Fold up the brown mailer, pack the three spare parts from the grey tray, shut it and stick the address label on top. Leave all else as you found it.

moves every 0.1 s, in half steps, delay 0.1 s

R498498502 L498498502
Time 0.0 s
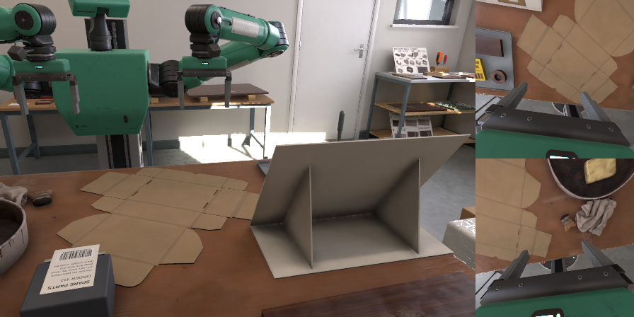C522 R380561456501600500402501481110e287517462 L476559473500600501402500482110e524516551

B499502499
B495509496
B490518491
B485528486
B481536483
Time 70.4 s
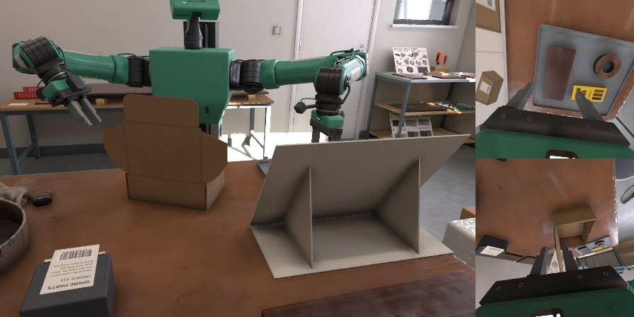C522 R404569462560579484526500597029e318535548 L560595479500600500478500598089e600537564

hold
hold
R498498504
R498496506 L498498504
hold
R498498502
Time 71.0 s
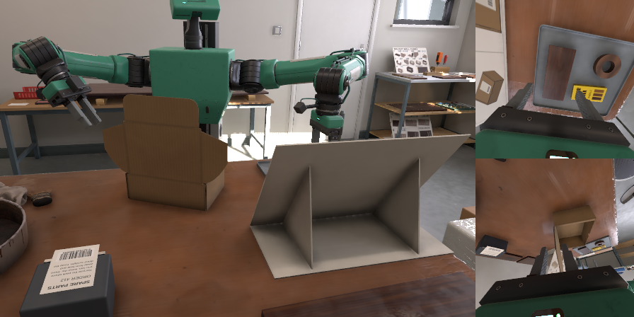C522 R404569463559579484525500597029e318535548 L560595479500600500478500598089e600537564

hold
hold
L496516504500500500503
L496538506500500500509
L496562506
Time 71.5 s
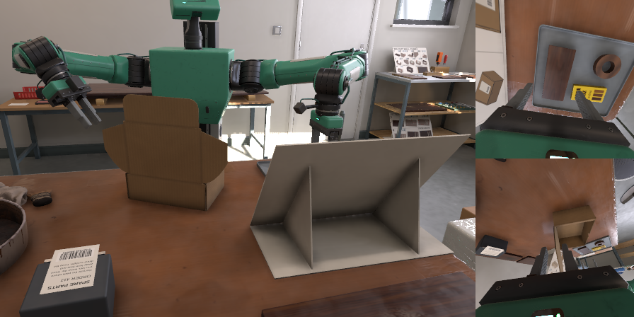C522 R404569463559579484525500597029e318535548 L560597480500600500478500598092e600537564

L494574506
L494574506
L496564504e496510488
L498548502e496504490
L498532502
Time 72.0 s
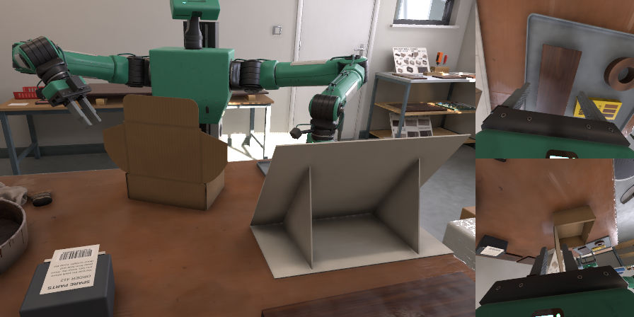C522 R404569463559579484525500597029e318535548 L559615481500600500478500598098e600542562

L498514502
hold
hold
L500498502500498500460
L500498502500498500460
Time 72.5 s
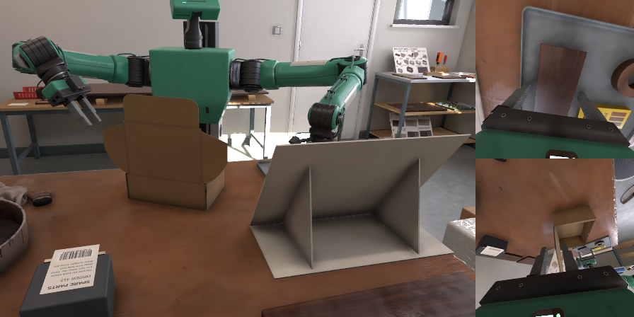C522 R404569463559579484525500597029e318535548 L559620481500600500478500598098e600542562

L498498502500500500471
hold
L498492502
L500480502
L500466502
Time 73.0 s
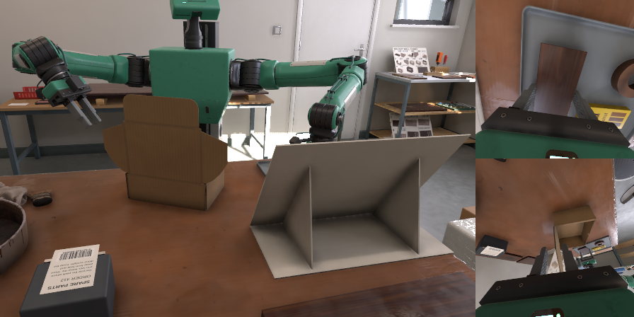C522 R404569463559579484525500597029e318535548 L559619481500600500477500597075e600542562

L498454502
L498452502
L498460502
L498472502
hold
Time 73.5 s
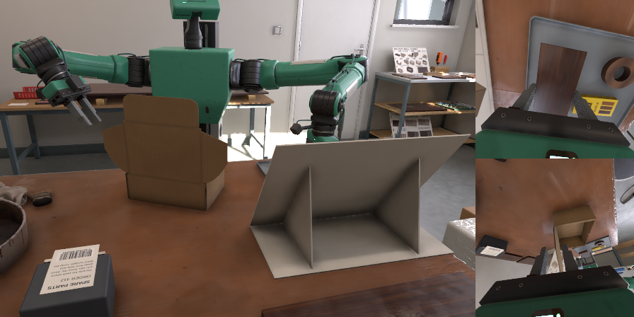C522 R404569463559579484525500597029e318535548 L559610481500600500477500597074e600541563

hold
hold
L486486502
L468474500e488482482
L442456496e480472470
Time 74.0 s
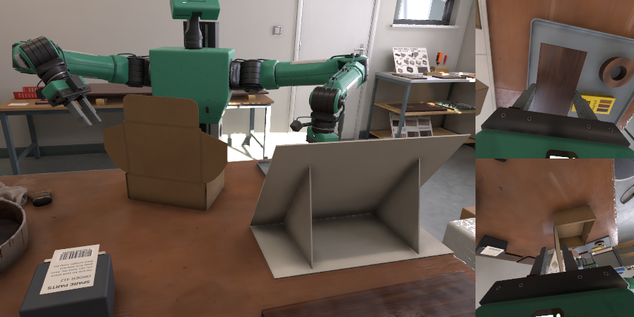C522 R404569463559579484525500597029e318535548 L558608481500600500477500597074e600540563

L422444495498502500500e472466460
L406446493500508500500e464464450
L398456493500514500500e458466444
L388472491500520500500e449470436
L384486491500526500500e441472432
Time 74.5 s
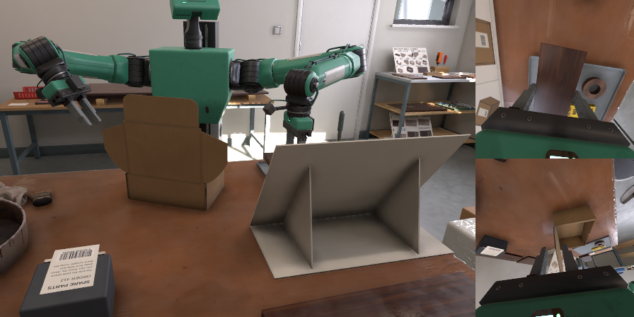C522 R404569463559579484525500597029e318535548 L537596479501600500483500598074e593532553

L382494491500528500500e437478433
L382494491500528502500e431480433
L382494491500530502500e427482435
L384494491500530500500e423486437
L384496491498526500500e419492439
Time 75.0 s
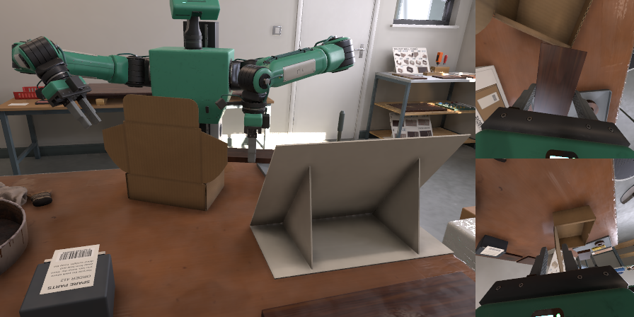C522 R404569463559579484525500597029e318535548 L506594476500600500508500600074e576525536

L382498493498520502500e413494441
L384498491500514502500e410494445
L386502491500508500500e406498449
L390510491e406504455
L400520495e414512461
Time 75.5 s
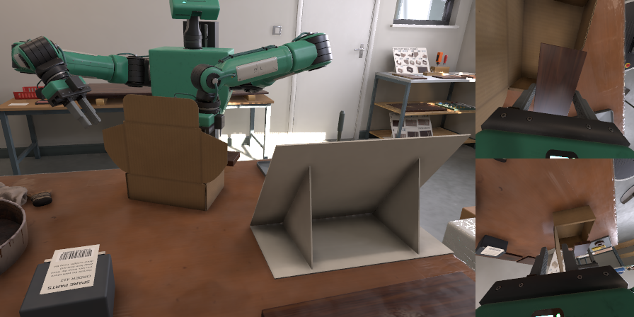C522 R403569463559579484525500597029e318535548 L475594472501600500525500597074e552523521

L424538497500500502500e434522469
L450556496e452532474
L478572498e472540480
L492578500e484542484
L500568500e490538488
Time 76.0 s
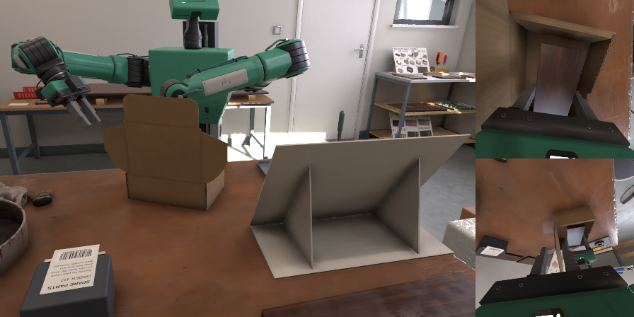C522 R403569463560579484525500597029e318535548 L457607471500600500525500597074e536529513

L502552500e492532490
L502534502e494522494
L502518502
hold
L502502502500500500514
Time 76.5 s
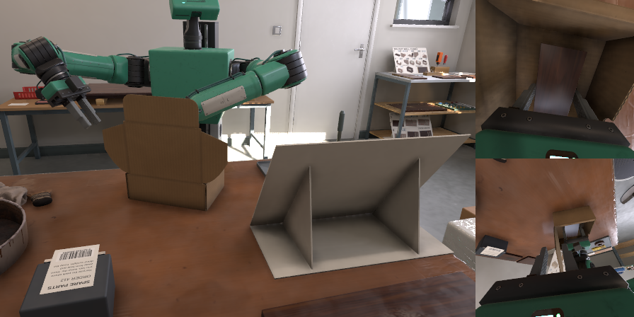C522 R403569463560579484525500597029e318535548 L456620471500600499525500597075e535535511

hold
hold
hold
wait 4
L502498500
hold
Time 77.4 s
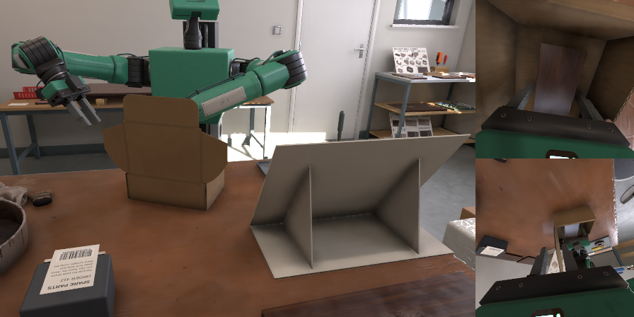C522 R403569463560579484525500597029e318535548 L457620471500600500525500597089e535535511

L502498502
hold
L502498502
L502496502
L502484502
L500466502
L500442502
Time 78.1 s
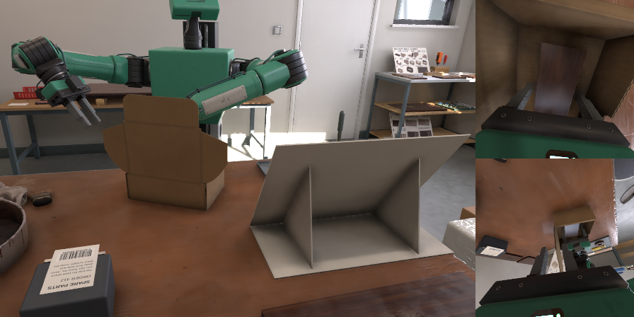C522 R403569463560579484525500597029e318535548 L457618471500600500525500597089e535535511

L504422502e504462510
L512414502
L522416498
L544436498500494500500
L568456499500486500500e548480524
